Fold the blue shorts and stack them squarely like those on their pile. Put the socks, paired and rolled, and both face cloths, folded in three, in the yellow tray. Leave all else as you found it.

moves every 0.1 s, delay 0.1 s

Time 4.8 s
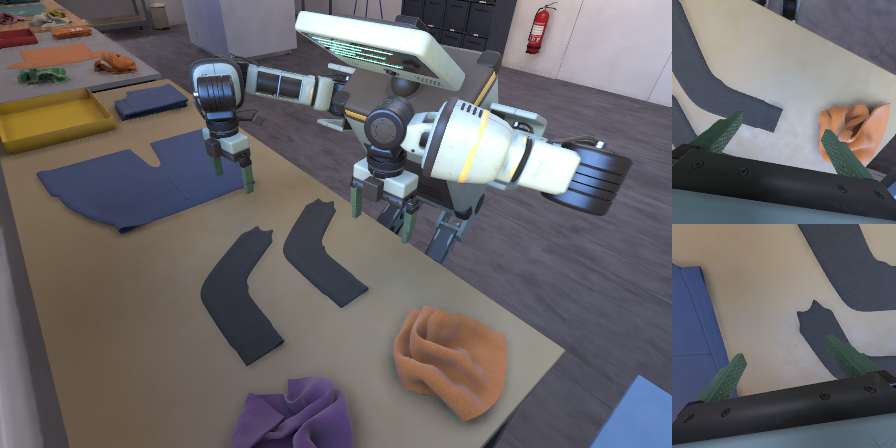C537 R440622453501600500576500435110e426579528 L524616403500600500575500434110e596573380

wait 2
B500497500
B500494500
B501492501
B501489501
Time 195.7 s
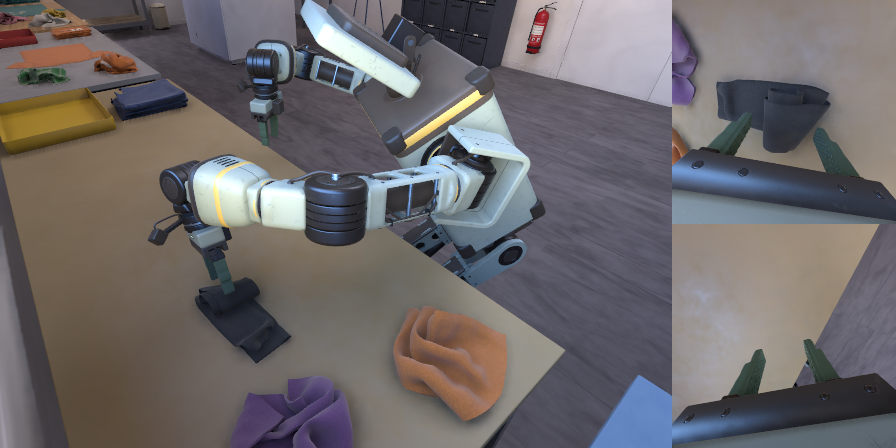C537 R452624516500600500528500596054e473588588 L444644389522593469447538576086e502583373

L501507498
L501507498
L501507498
L501507498
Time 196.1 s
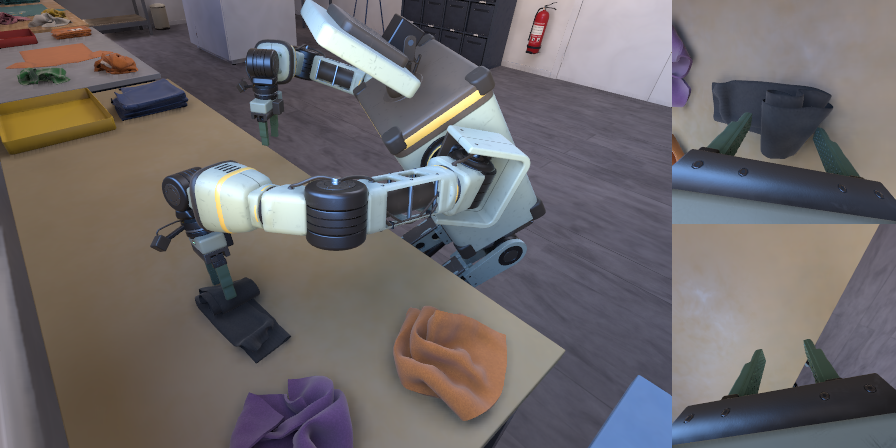C537 R452624516500600500528500596054e473588588 L445647388521593469447538576086e502585373

L501507498
hold
hold
hold
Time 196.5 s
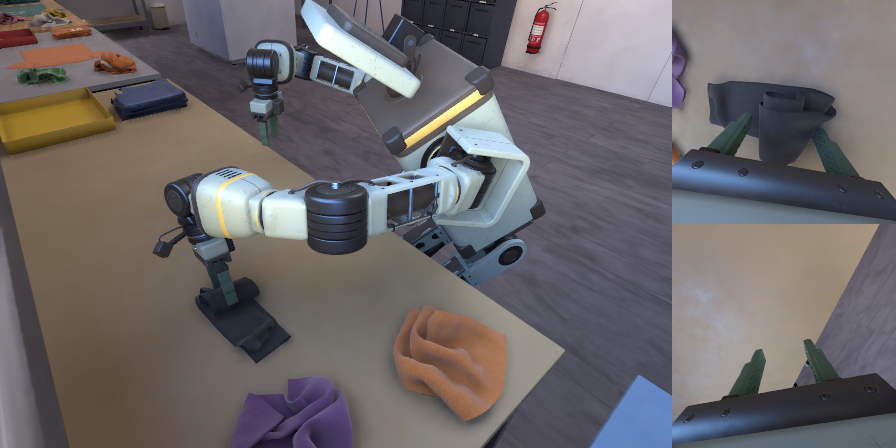C537 R452624516500600500528500596054e473588588 L445650387521593469447538576086e502586372

L501501500498500499488
L501502499497500498476
L501502499496500497500
L501502499496500497479
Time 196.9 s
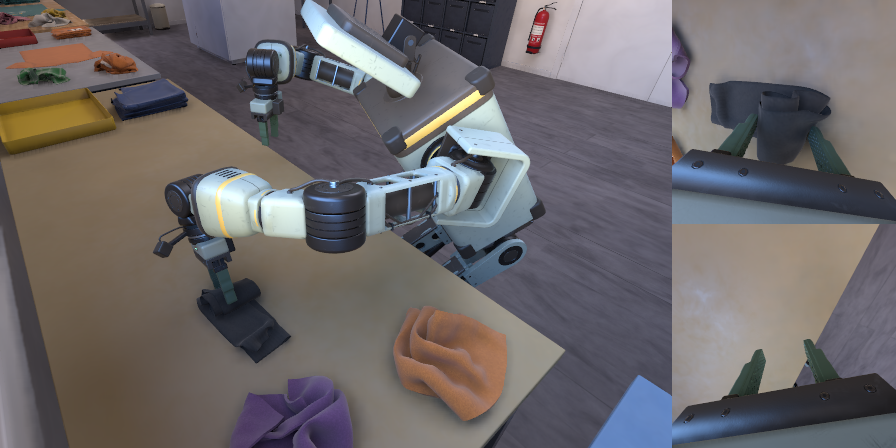C537 R452624516500600500528500596054e473588588 L445650387523591466448541575064e501586373

L500502499496500497500
L500501499496500497490
L501501499496500498490
L501501500497500498493
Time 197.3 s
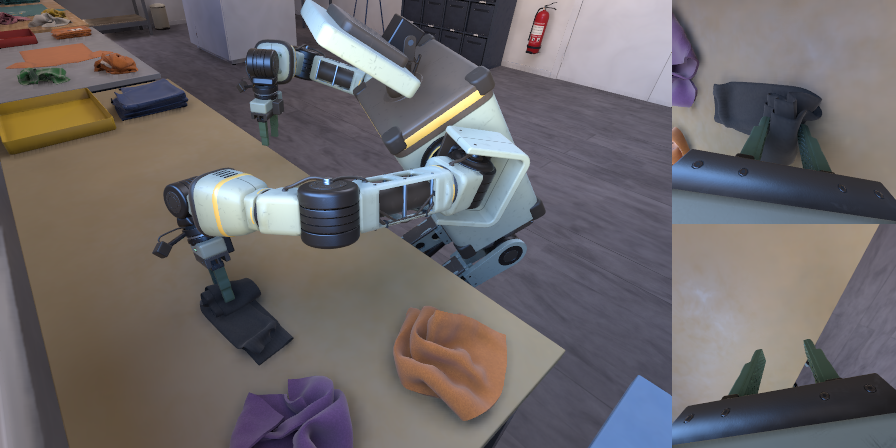C537 R452624516500600500528500596054e473588588 L446651387527588461450548572040e499587376

L500501500497500497500
L500500499497500497492
L500500499497500498500
L501501499496500498495
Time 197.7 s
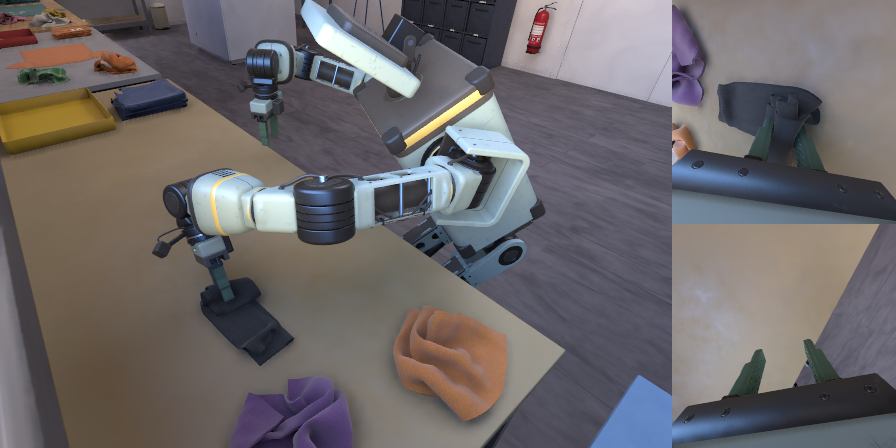C537 R452624516500600500528500596054e473588588 L446651387531585457452553570029e497587378

L501501500496500498500
L500500500497500498494
hold
L501500499500500500494
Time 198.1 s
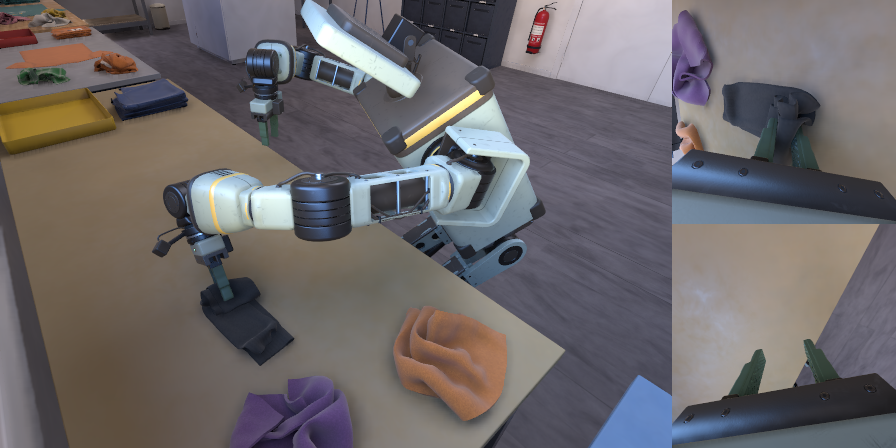C537 R452624516500600500528500596054e473588588 L446651386533582453453558567020e496588381

L501499499500500500500
hold
L500499500
hold
hold
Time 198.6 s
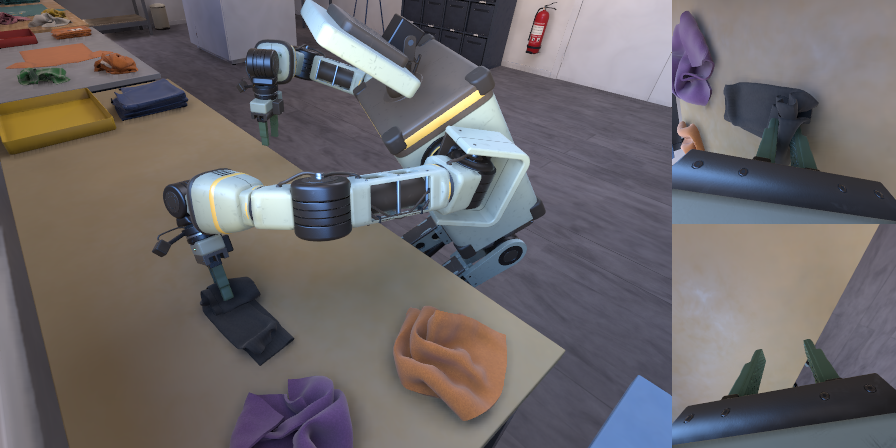C537 R452624516500600500528500596054e473588588 L446651386533582453453558567017e496587380

hold
L500500500501500501500
L500498500506499504500
L500495499511499507500
L501492499513499509500
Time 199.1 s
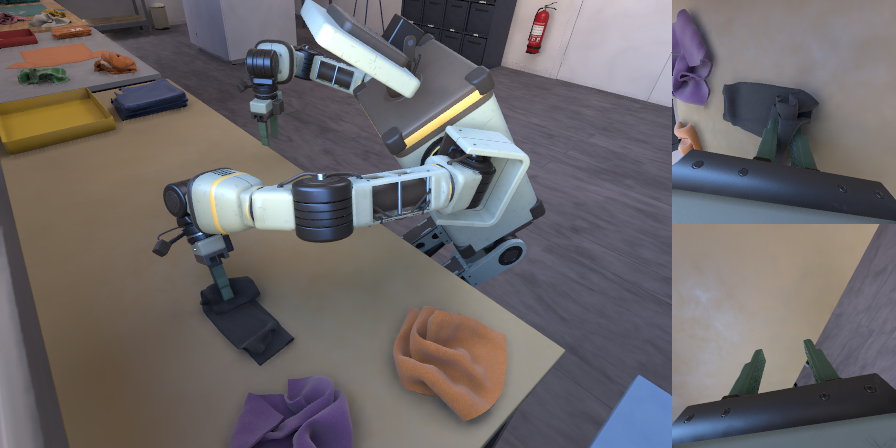C537 R452624516500600500528500596054e473588588 L446650386531584456451554569017e497587378

L501491499513499510500
L501491499514499510500
L500492499514499510500e522495477
L500493499514499510500
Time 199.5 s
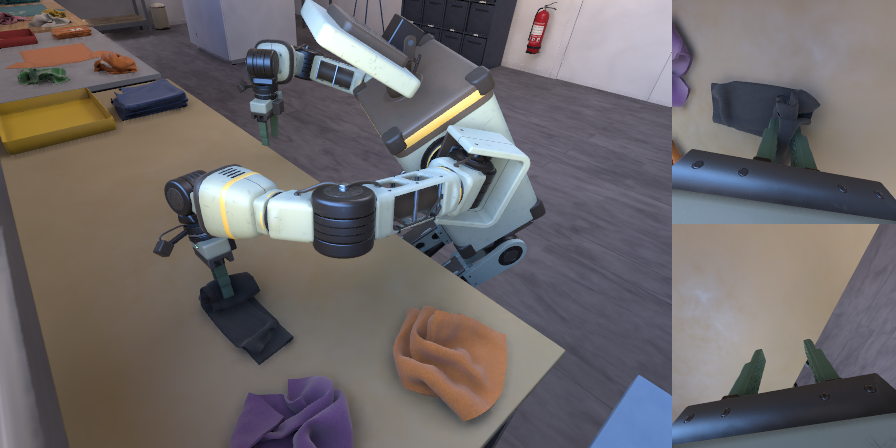C537 R452624516500600500528500596054e473588588 L447647386520594472445535576016e506585368

L501494499514499509500
L501496498514499510500
L502497497514498511500
L502497496515498511500
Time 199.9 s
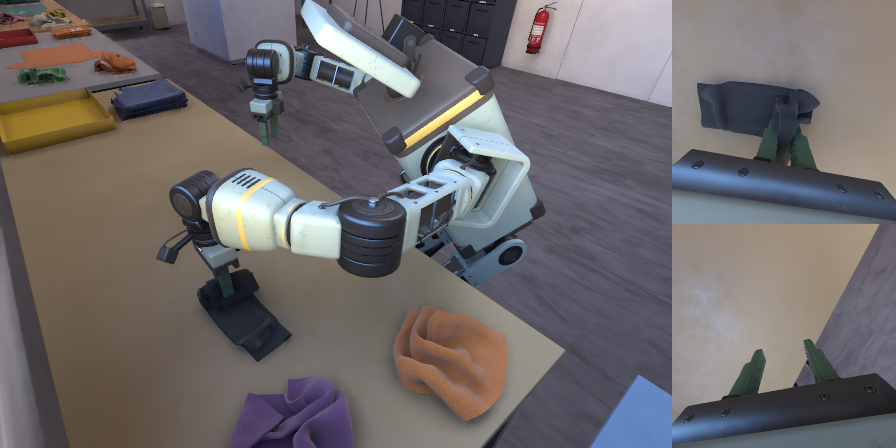C537 R452624516500600500528500596054e473588588 L447644385504600495440507580016e516585358

L502497496515499511500
L502498496514499511500
L503498496514498511500
L503499496514498511500
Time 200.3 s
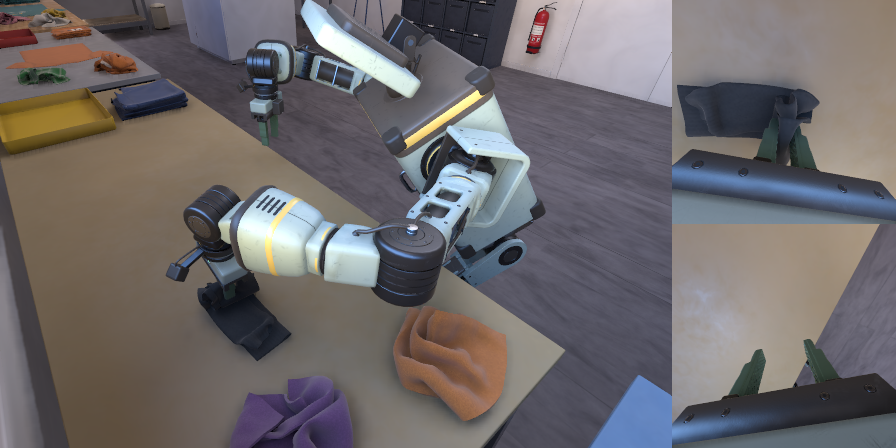C537 R452624516500600500528500596054e473588588 L448642384487598516439479577016e528590350

L503499496514499511500
L503500495513499510500
L502501495513498510500
L502502496512498510500
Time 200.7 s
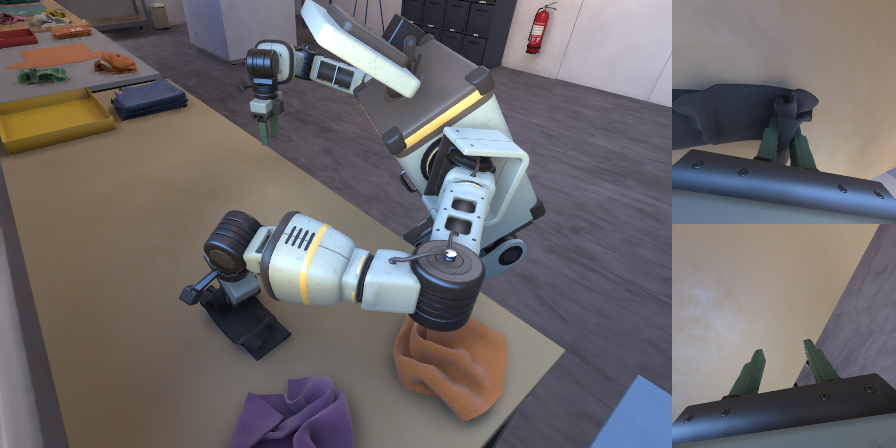C537 R452624516500600500528500596054e473588588 L449642382473590533442457570016e540595344

L503502496511498510500
L503502496511498510500
L502502495511499510500
L502503496511499510500
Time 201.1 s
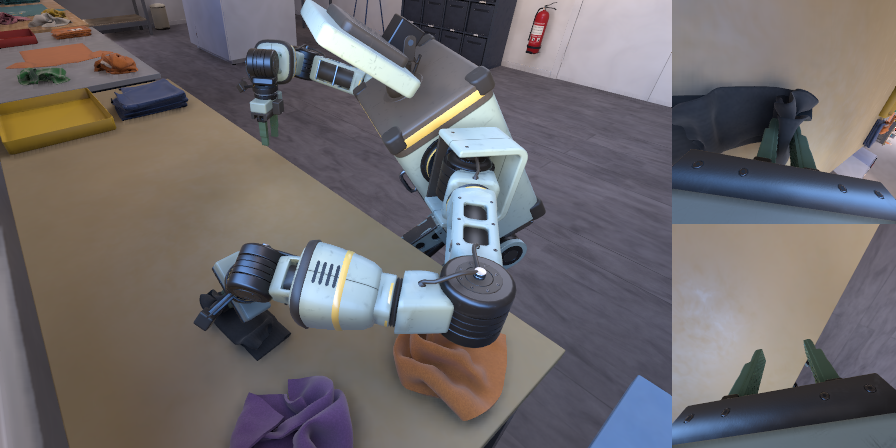C537 R452624516500600500528500596054e473588588 L450643380457577548449436557016e550599341

L502503496511499509500
L502502496511499509500
L502502496510498509500
L501501498506499506500
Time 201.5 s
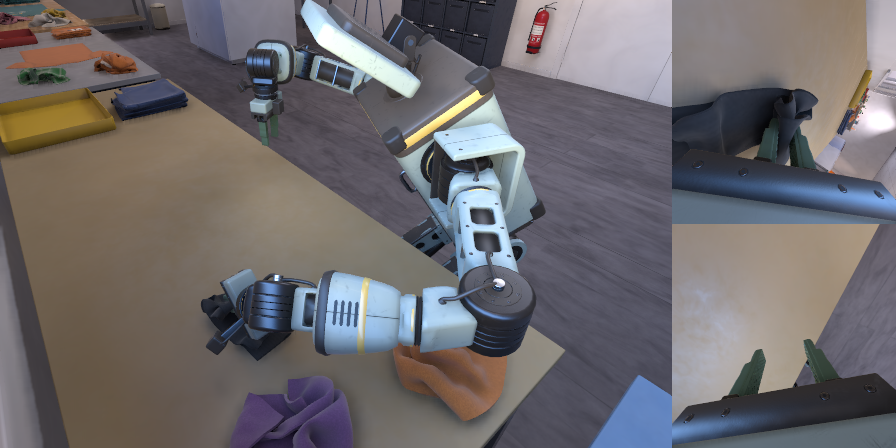C537 R452624516500600500528500596054e473588588 L451644379448563557457423547016e557602340

hold
hold
hold
hold
L502500499495500495506
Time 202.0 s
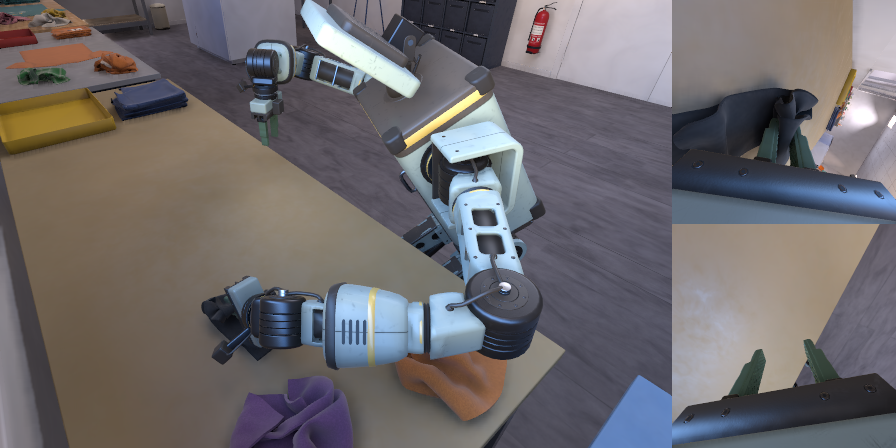C537 R452624516500600500528500596054e473588588 L451644378443555561463417540016e559603340

L504500497490500490511
L504499497487500488500
L504499496487500488505
L504499496487500488500e485490502
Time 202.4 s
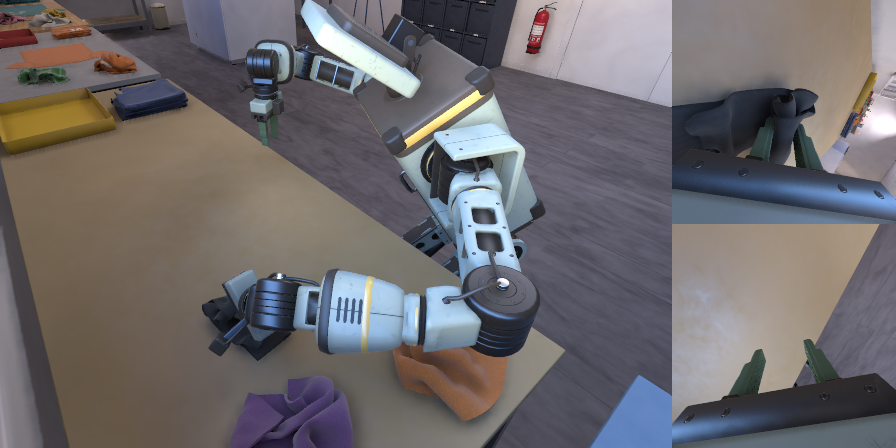C537 R452624516500600500528500596054e473588588 L453644377450568553453427550027e556601340

L504499495487500488505e483490503
L504499495486500488500e484490503
L504501495486500487506
L505500495487500487500
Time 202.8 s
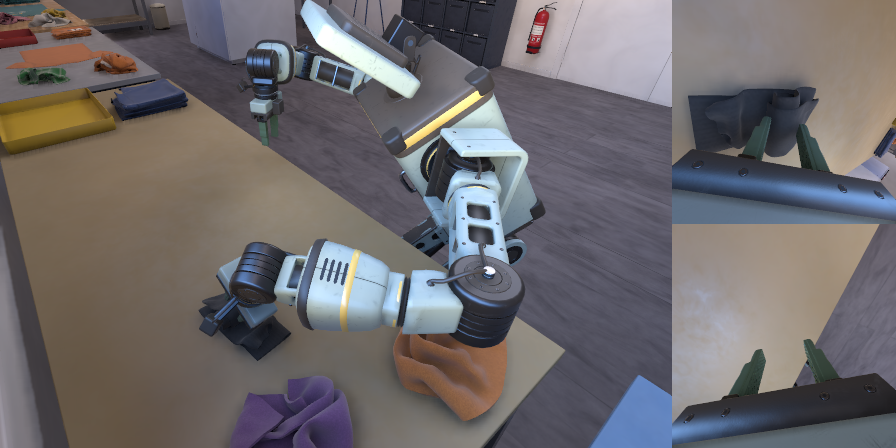C537 R452624516500600500528500596054e473588588 L455644375464585538442448563037e550597341

L505500496487500487505
L505500496486500487500
L504499496486500488500
L503500496489500490500
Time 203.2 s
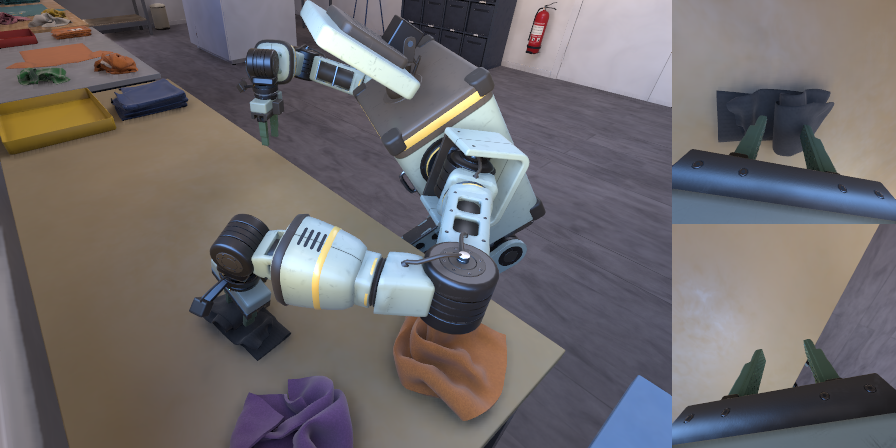C537 R452624516500600500528500596054e473588588 L457644373482597519434474570048e541593344

L502500497491500492504
L502501498492500493500
L502501499492500492500
L502501498492500492500
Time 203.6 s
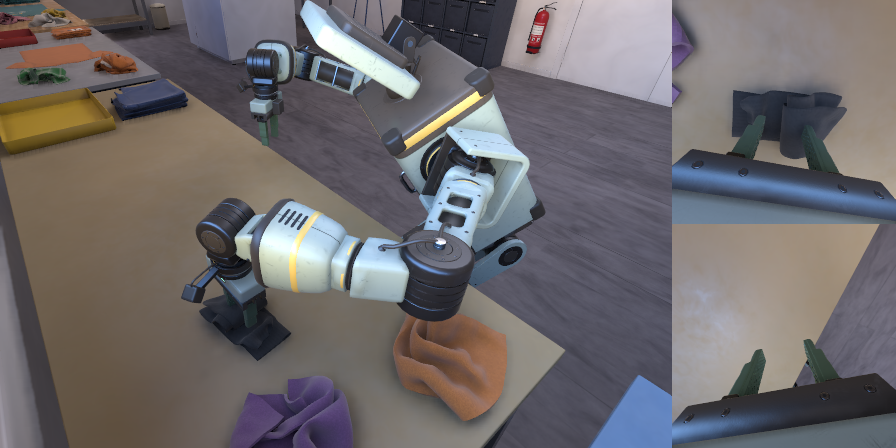C537 R452624516500600500528500596054e473588588 L458644371495600505432493573052e534591347

L501499499492500493504
L499495501493500494500
L497491503495500495500
L496489505495500495500
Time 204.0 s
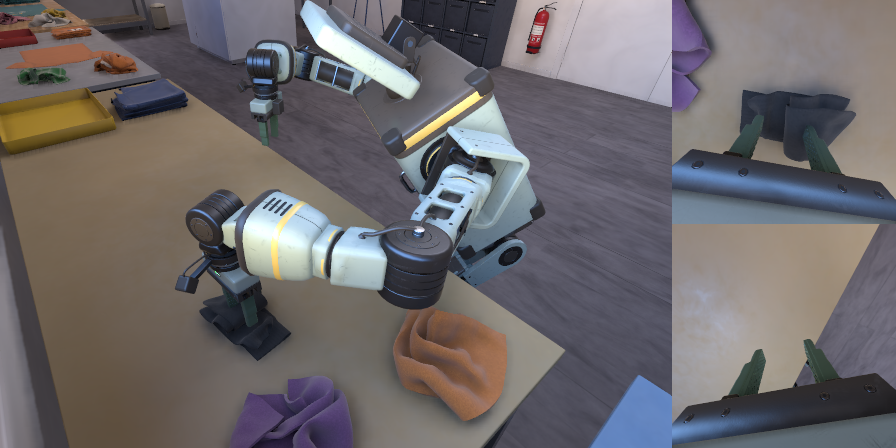C537 R452624516500600500528500596054e473588588 L458643371506600493432509573056e527589350

L496488505495500495504
L496488505495500496500
L495488505495500496500
L494490507494500495500
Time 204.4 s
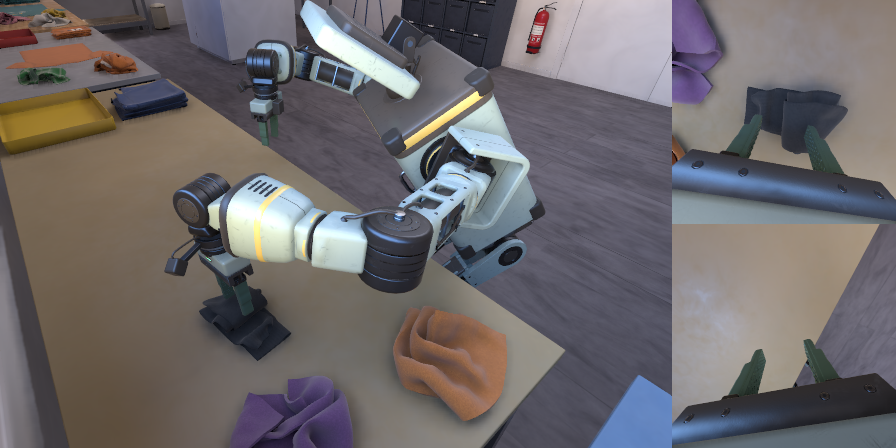C537 R452624516500600500528500596054e473588588 L456639373513598487433518572060e521586354

L492493509493500494504e478490519
L491494510493500493500e479485522
L491494510494500494500e481485522
L495496506496500497500
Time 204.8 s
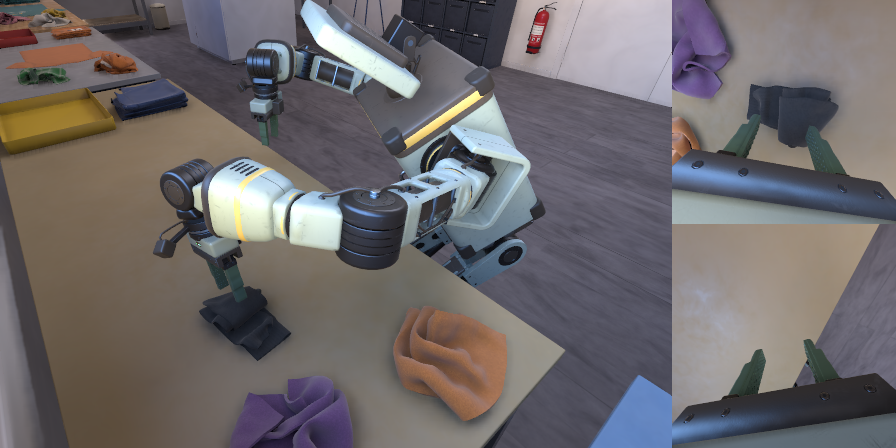C537 R452624516500600500528500596054e473588588 L453635376521595478435530570064e513581362

hold
hold
hold
L499507502500501500510
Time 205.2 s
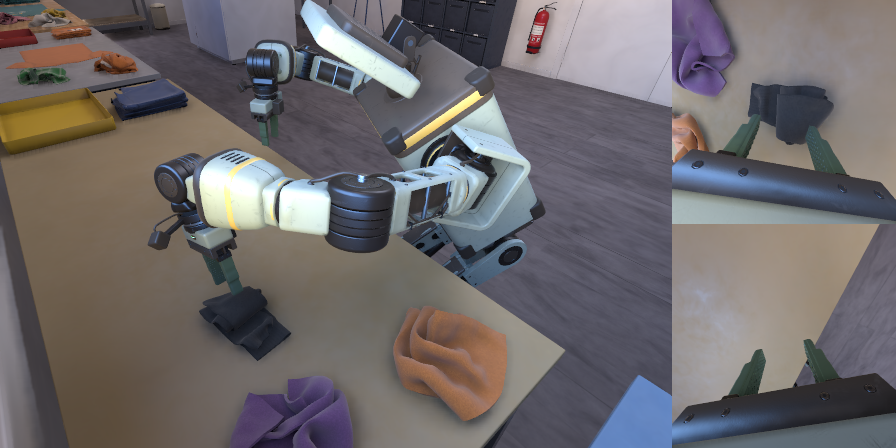C537 R452624516500600500528500596054e473588588 L452634378525593473436536568064e510579365

L498513503501502500520
L498516503
L498515503501501501514
L499515504
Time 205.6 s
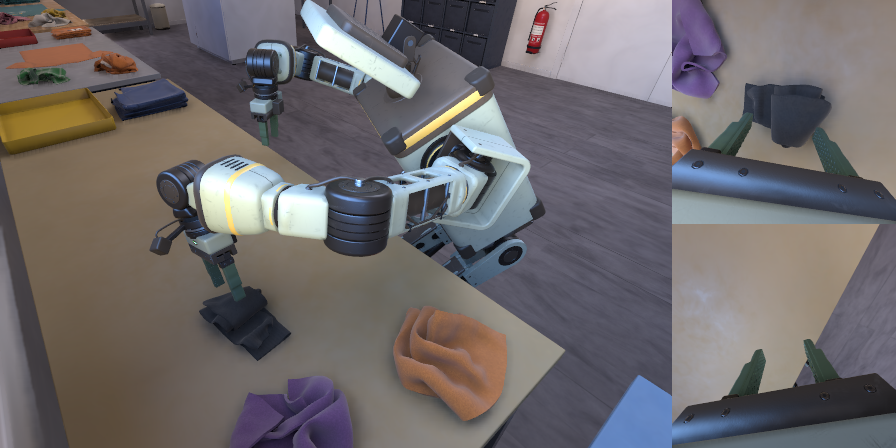C537 R452624516500600500528500596054e473588588 L451638379524593474437536569084e509581365

L499514503500502501500
L499512501
L501509499
L502508498
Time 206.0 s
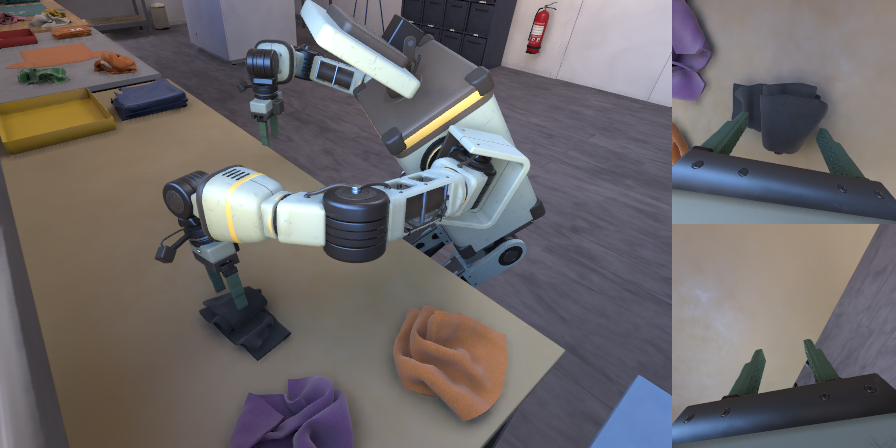C537 R452624516500600500528500596054e473588588 L451644380522594474438535571094e509584365

L501507498
L501507498
L502507498
L502507498
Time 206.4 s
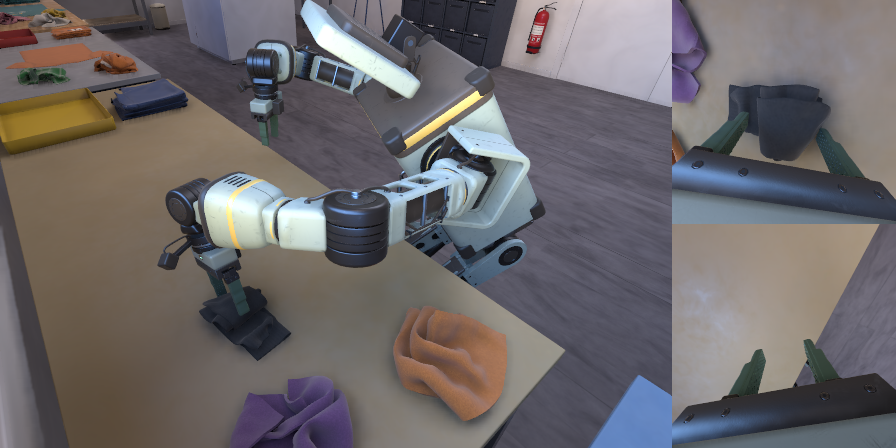C537 R452624516500600500528500596054e473588588 L451647379522594474438535571094e509585364

L501507499
hold
hold
L500500499
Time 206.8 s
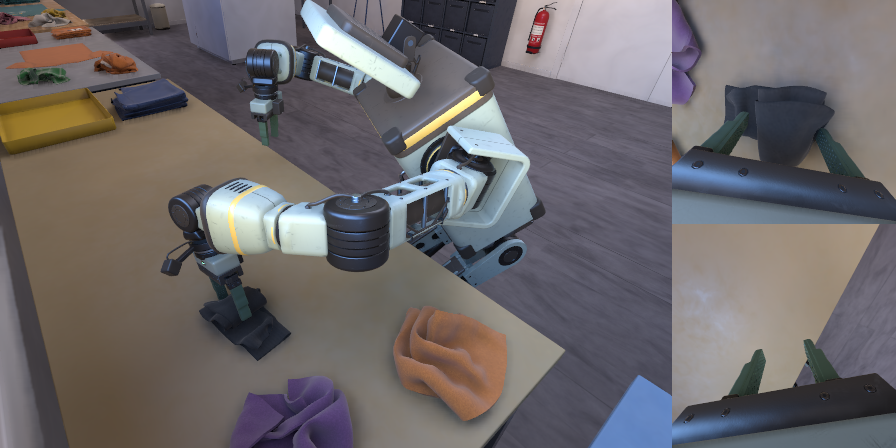C537 R452624516500600500528500596054e473588588 L452650379522594474438535571094e510586364

hold
hold
hold
L500501500498500498485
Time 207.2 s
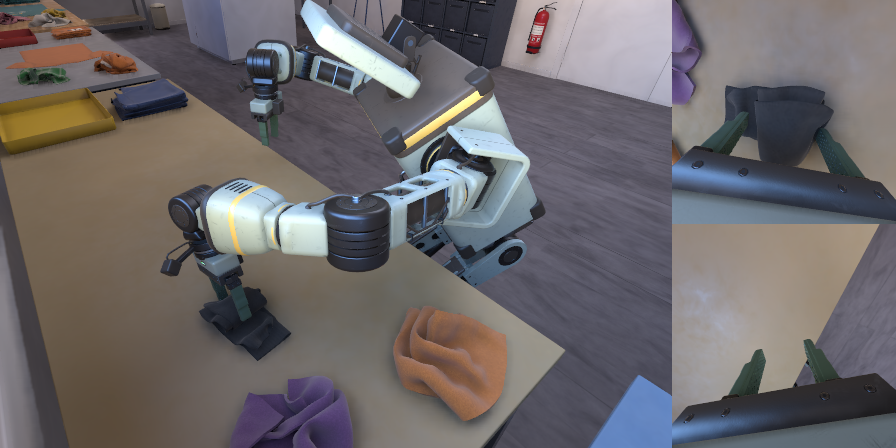C537 R452624516500600500528500596054e473588588 L452650379522594474438534571094e510586363

L501502499496500496472
L501503499496500496500
L501502499496500496490
L501502500496500496490
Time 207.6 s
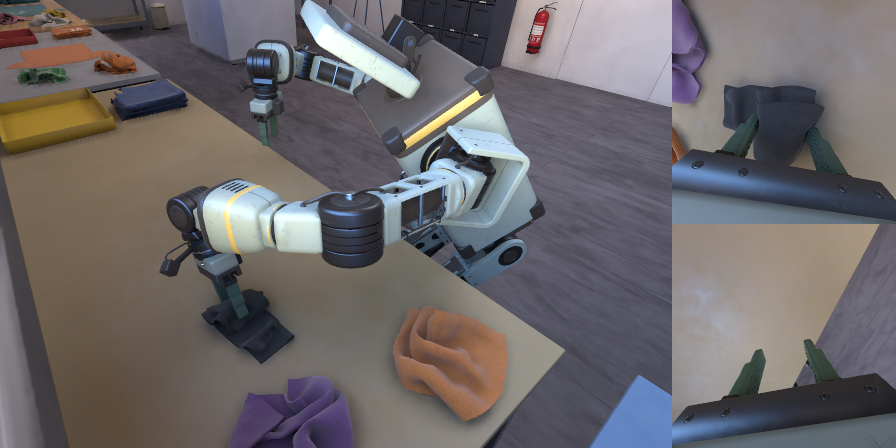C537 R452624516500600500528500596054e473588588 L452650378526592470440540569066e508586365

L501503500495500496490
L501503499495500496490
L501502498496500496490
L501503498496500496490
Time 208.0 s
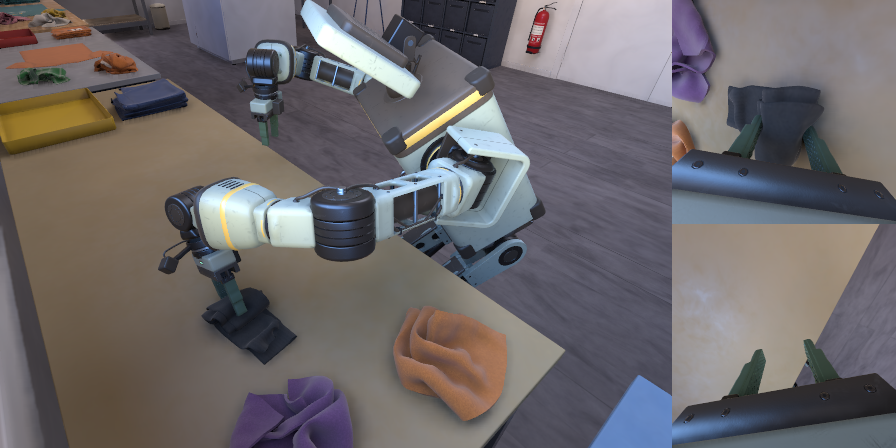C537 R452624516500600500528500596054e473588588 L452651378532588463443548566050e505587369

L500501500496500497490
L501502499497500498490
L501502499497500498490
L500501499497500498490e495496507
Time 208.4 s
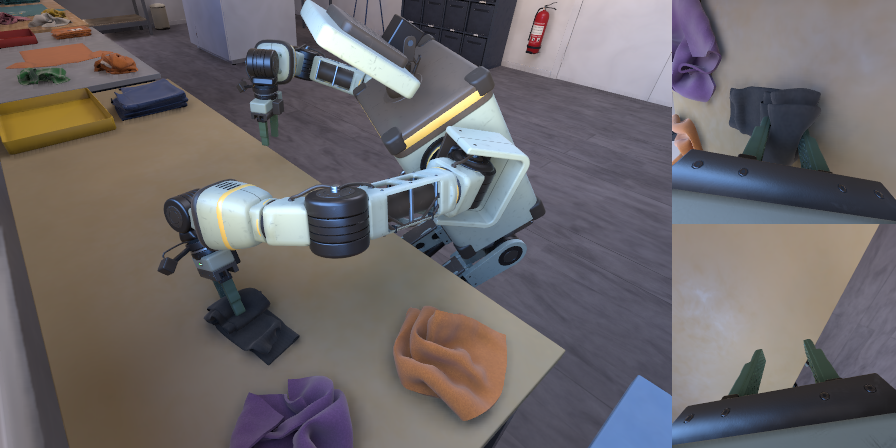C537 R452624516500600500528500596054e473588588 L453651378535584459445554564037e503587371

L500501500497500498490e494494508
L500499500
L500499500500500499493
hold
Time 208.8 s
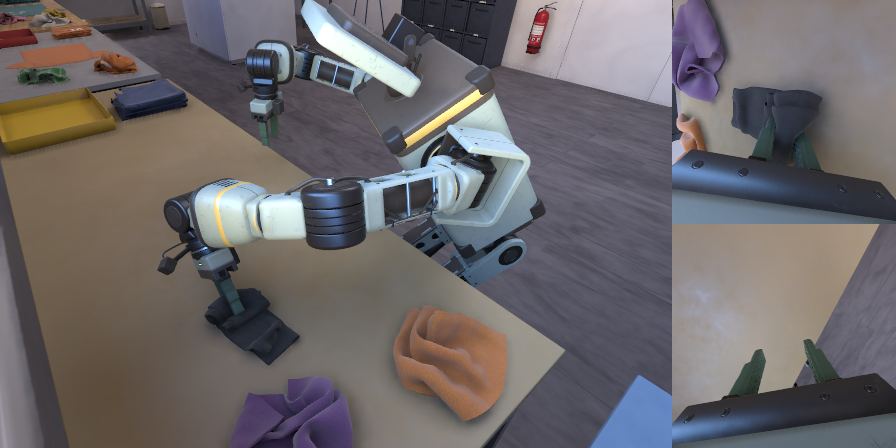C537 R452624516500600500528500596054e473587588 L453651378537582456446557562019e501586374

L500499500
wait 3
L500500500501500501500
L500497500505500505500
L500494500510500509500
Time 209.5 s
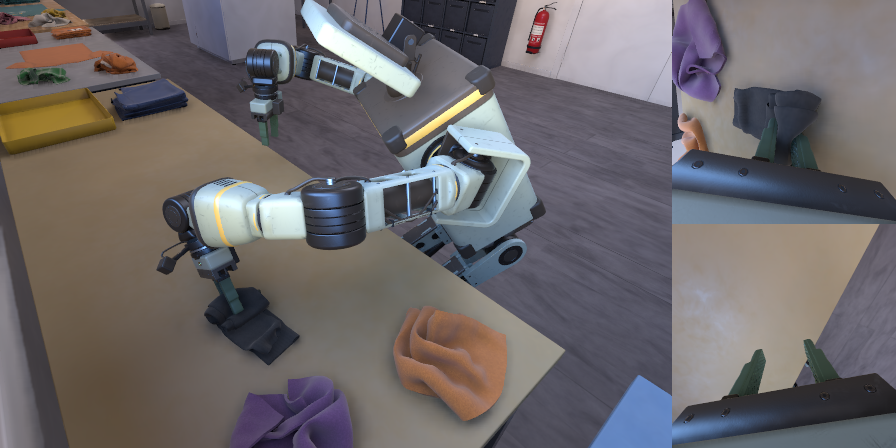C537 R452624516500600500528500596054e473587588 L453651378538582457446557562018e501586373

L501491499512500510500
L501491499512500510500
L500491500513500511500
L501491500513500511500
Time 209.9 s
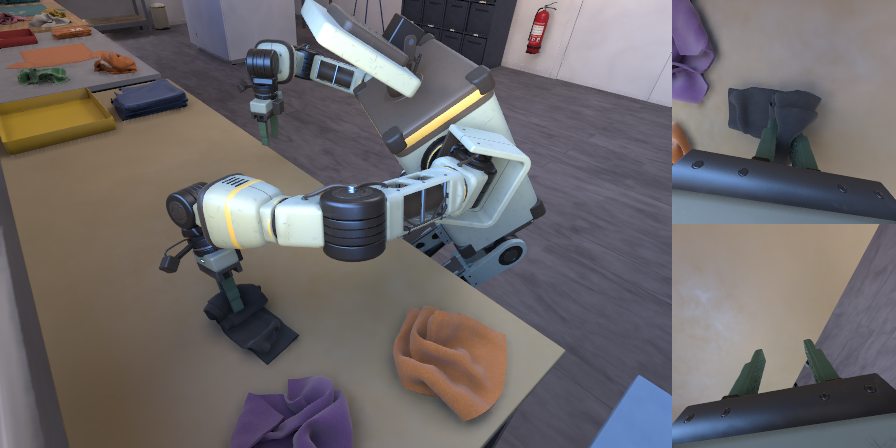C537 R452624516500600500528500596054e473587588 L453648378527591469440541569018e509583364

L501492499513500511500
L501493499513501511500
L501495499513501511500
L501496498514500511500
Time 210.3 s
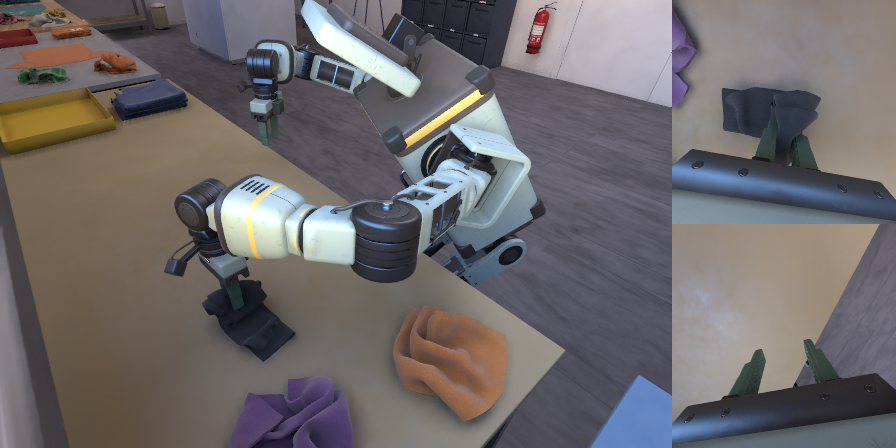C537 R452624516500600500528500596054e473587588 L453644377508599490435513575018e520584355

L501498498514500511500
L502498498514500512500
L503498498514500512500
L503498497514500512500
